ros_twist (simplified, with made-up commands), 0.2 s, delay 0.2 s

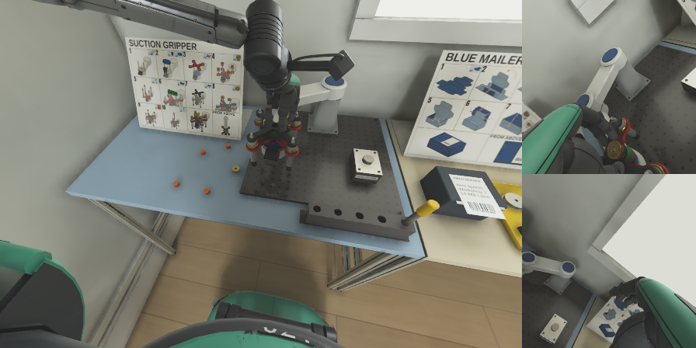R 478 -213 498, 0 -1 -100, 100 0 0, 96, tips 15 -12 123, 21 106 124, 4 106 125, -13 107 122, -28 104 102. L 518 38 192, -1 0 -100, -99 15 1, 28, tips 15 -25 124, 24 -68 125, 6 -68 126, -10 -40 66, -22 -39 59. Base. Head 11 45. Camera 139 16 481, 59 14 -80, 19 -98 -3

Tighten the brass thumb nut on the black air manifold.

right_twist: {linear: {x: 0.000, y: 0.000, z: 0.000}, angular: {x: 0.00, y: 0.00, z: 0.00}}
right_gripper: {position: 0.096}
right_thumb: {thumb_x: 0.000, thumb_y: 0.000, thumb_z: 0.000}
right_index: {index_x: 0.000, index_y: 0.000, index_z: 0.000}
right_middle: {middle_x: 0.000, middle_y: 0.000, middle_z: 0.000}
right_ring: {ring_x: 0.000, ring_y: 0.000, ring_z: 0.000}
right_little: {little_x: 0.000, little_y: 0.000, little_z: 0.000}
left_twist: {linear: {x: 0.003, y: -0.006, z: 0.003}, angular: {x: -0.01, y: -0.01, z: 2.03}}
left_gripper: {position: 0.028}
left_thumb: {thumb_x: 0.000, thumb_y: 0.000, thumb_z: 0.000}
left_index: {index_x: 0.000, index_y: 0.000, index_z: 0.000}
left_middle: {middle_x: 0.000, middle_y: 0.000, middle_z: 0.000}
left_ring: {ring_x: 0.000, ring_y: 0.000, ring_z: 0.000}
left_little: {little_x: 0.000, little_y: 0.000, little_z: 0.000}
cmd_vel: {linear: {x: 0.000, y: 0.000}, angular: {z: 0.00}}
head: {pan: 0.00, tilt: 0.00}
